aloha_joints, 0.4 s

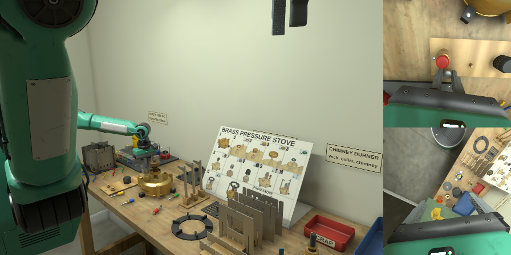R joints 2 147 6 66 -37 115 -149, 402 -532 602, 0 0 -100, 65 76 0, 110. L joints 93 65 -104 102 -91 78 -52, 562 397 24, 1 -1 -100, -100 0 -1, 22. Torso joints 603. Base. Camera 36 -802 548, 55 80 -23, 82 -57 -4
[1.615, 1.131, -1.808, 1.786, -1.596, 1.364, -0.912, 0.20, 0.044, 2.561, 0.102, 1.156, -0.643, 2.008, -2.596, 1.00, 0.603, 0.000, 0.000, 0.000]

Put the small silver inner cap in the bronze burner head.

[1.677, 1.139, -1.760, 1.814, -1.551, 1.459, -0.897, 0.12, 0.044, 2.561, 0.102, 1.156, -0.643, 2.008, -2.596, 1.00, 0.603, 0.000, 0.000, 0.000]
